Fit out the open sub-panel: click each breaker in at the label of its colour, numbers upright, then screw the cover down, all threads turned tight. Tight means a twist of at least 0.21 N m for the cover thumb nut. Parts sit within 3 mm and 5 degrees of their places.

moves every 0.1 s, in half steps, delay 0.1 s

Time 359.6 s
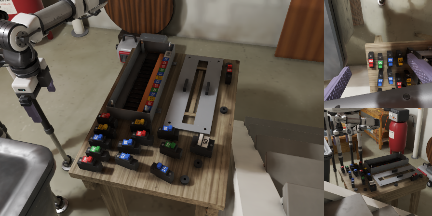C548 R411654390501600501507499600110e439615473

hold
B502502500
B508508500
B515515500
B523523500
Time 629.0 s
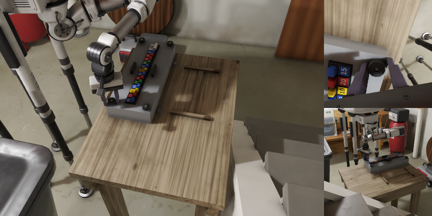C548 R446703436500600501405501469036e484631516

R500500500500382498500
R500500500500382498500
R500500500500380500487
R500500500500380500500e496484500
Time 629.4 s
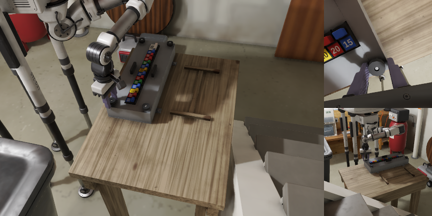C548 R446703436500600501476501403036e483625516

R500498500500396500500
R500500500500480500500
R500500500500570500500
R500500500500612500500
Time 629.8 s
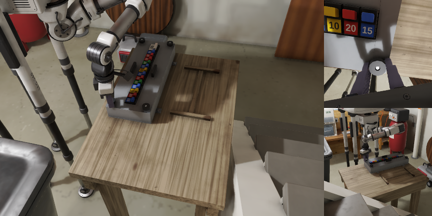C548 R446703436500600501504501400029e483624516

R500500498500620500500
R500500498500620500500
R500500498500620502500
R498500496500622502500
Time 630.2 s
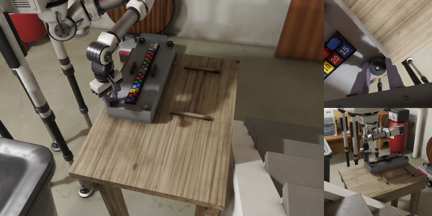C548 R446703437501600501425501434029e484628516

R498500496500622500500e506524497
R496500496500622500500
R496500496500620502500
R494500495500620502500
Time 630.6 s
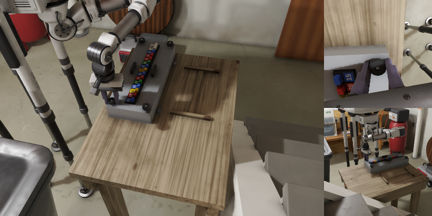C548 R447703437501600501402501518029e484633517

R494500495500622502500
R493500495500622502500
R492500497500620504500
R492500497500622504500
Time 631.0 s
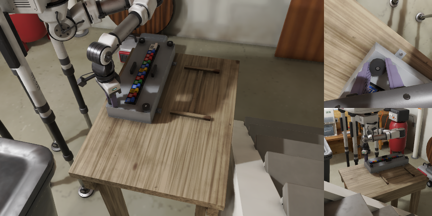C548 R447703436502600501452500588029e485636517

R492502497500622502500e504526498
R492502499502620502500
R492502499502620502500
R494502499502622502500
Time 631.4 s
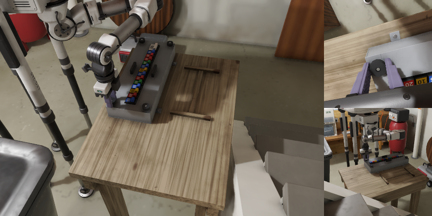C548 R446703436501600501549499587028e486640517

R498502498500622502500
R496502498500622502500
R496502498500620502510
R496502498500620502509e501520494
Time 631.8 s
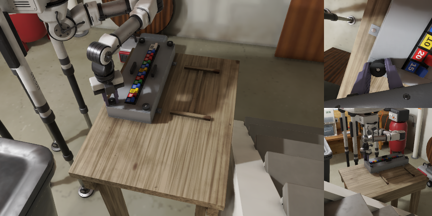C548 R446703437501600501596499527027e486642517

R494502497500614502500
R494502497500572502500
R498502500500526500500
R500502500
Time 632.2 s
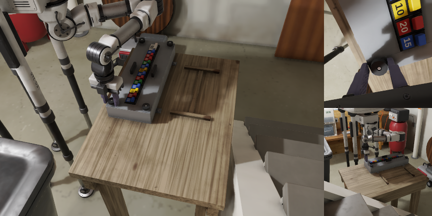C548 R446703436501600500593500463036e486645517

hold
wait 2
R500502500500450500500
R500502500500400500500
R500502498500382500500
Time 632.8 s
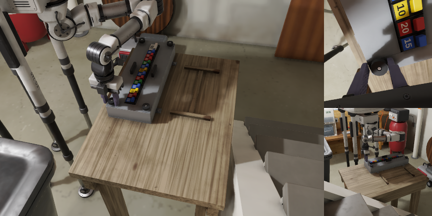C548 R446703436501600500597499476036e486645517

R500502498500380500500
R500502498500380500500e500492500
R502502500500380500500
R500502500500380500500
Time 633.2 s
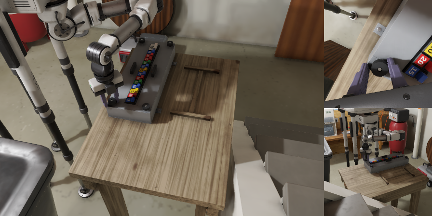C548 R446703436500600500573499569036e486641517

R500502502500380500500
R500502500500382500500
R502502500500382500500e498492500
R502502500500380500500
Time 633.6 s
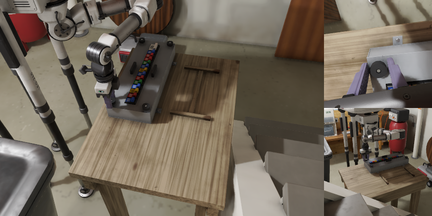C548 R446703436500600500503500600036e485639517

R502502500500380500500
R502502500502380500500
R500502500500380500500e498488498
R500502500500380498500
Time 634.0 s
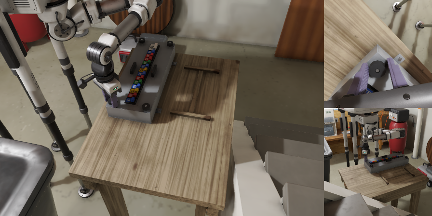C548 R446703436500600500424500565036e485636516

R502502502500380500500
R500502500500380500500
R500502498500380500500
R500502498500382500500e498486498
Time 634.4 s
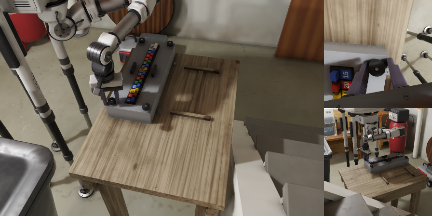C548 R446703436500600501405501470036e484631516

R502502498500382498500
R500502500500380500500
R500502500500380500500
R502502500500380500500
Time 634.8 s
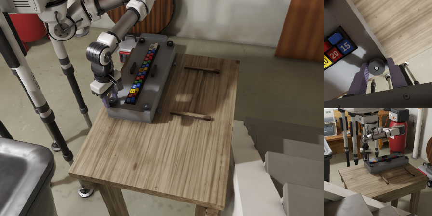C548 R446703436500600500463500407036e483627516

R500502500500380500487e494480497
R502502500500380498500
R500502500500398500500
R500502500500480500500e500502498
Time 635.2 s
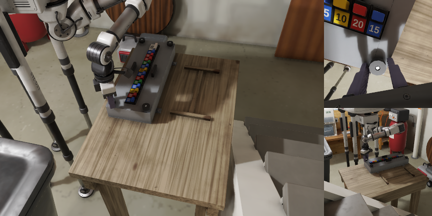C548 R446703436501600500540500408036e482623515

R500502500500568500500
R498502500500612500500
R498502500500622500500
R498502500500624500500
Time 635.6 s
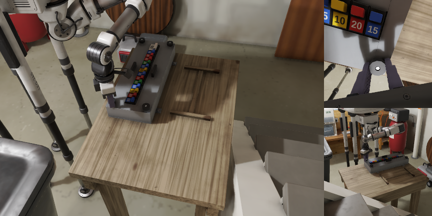C548 R446703436501600500515500401027e483625516

R498502500502624500500e508528499
R498502498502622500500
R498502498502622500500
R498502498500624502500
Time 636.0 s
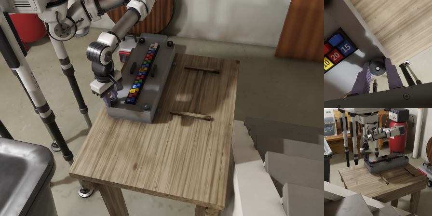C548 R446703436501600501424501435027e484630516

R496502498500624502500
R496502498500624502500
R496502498500622502500
R494504497502622502500
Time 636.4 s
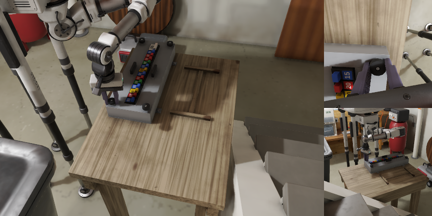C548 R446703436501600500400501508027e484633517

R494504497502624502500
R494504497500624502500e504526498
R494504497500622502500
R494504499502622502500
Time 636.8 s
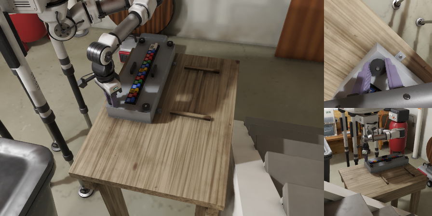C548 R447703436501600500454500589027e485638517

R494504499502624502500
R494504499502624502500
R494504499502624502500
R494504499502624502500e503520494
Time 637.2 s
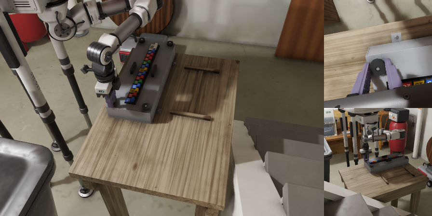C548 R447703436501600500541499591027e485640517

R494504499502614502500
R494504501502572502500
R494504501502530502500
hold
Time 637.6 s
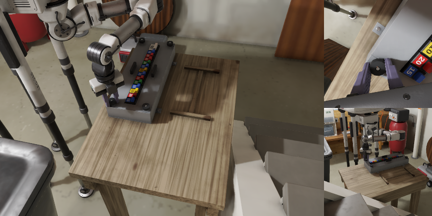C548 R446703436501600500587499550028e486642517

hold
R500500500500500500500
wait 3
R500500500500500500512
R498502500500502500500
R496504500500504500500
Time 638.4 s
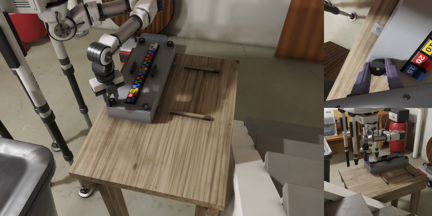C548 R447703436501600501587499549027e486642517

R494506499500506502500
R494506499500504502500
hold
hold
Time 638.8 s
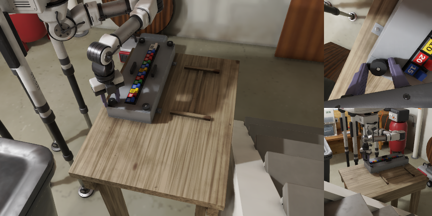C548 R446703436501600500588499547039e486642517

R498496502
R498486502
R498462500
R500442498500500500533
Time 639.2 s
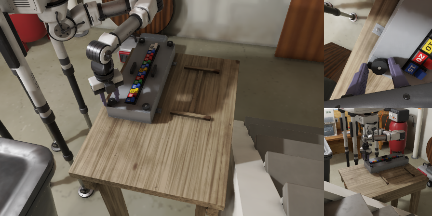C548 R446700436500600500588500547039e486642517

R500424498500494500500
R500410500500486500540
R500414500500482500540
R500428500500482500540
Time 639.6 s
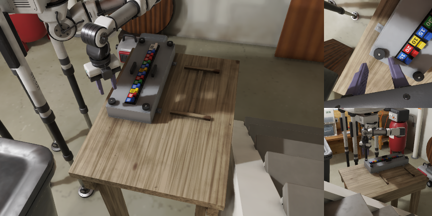C548 R446683436501600500585499553039e484633517

R500450500502486500540
R500470500502492500540
R500486500500496500540
R500494500500498500540
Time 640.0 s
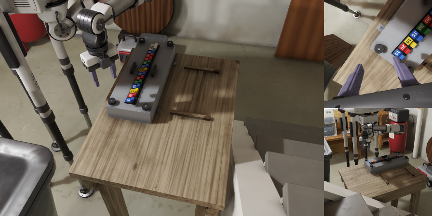C548 R446673436501600501580499560072e483626517

R500500500500500500538
hold
hold
hold
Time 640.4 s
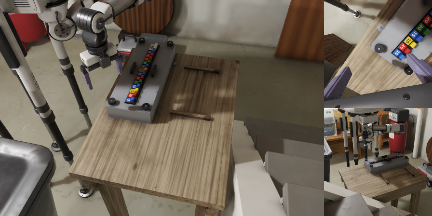C548 R446673436501600501580499560110e483626517

hold
hold
hold
hold
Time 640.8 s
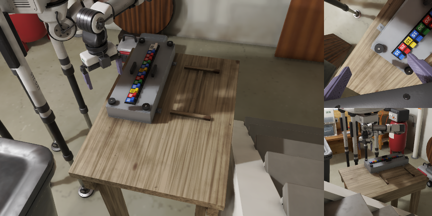C548 R446673436501600501580499560110e483626517

hold
hold
hold
